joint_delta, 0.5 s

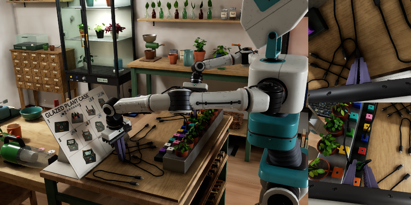R joints 90 54 -97 97 113 -67 -57, 470 -169 77, -4 47 -88, 100 8 0, 20. L joints 92 31 -115 40 -58 75 167, 623 317 28, 1 -21 -98, 28 94 -19, 4. Torso joints 398. Base. Camera -56 1386 721, 41 -85 -33, -90 -43 -3

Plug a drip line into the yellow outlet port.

R556528511491540435484500 L538524503544493513492497
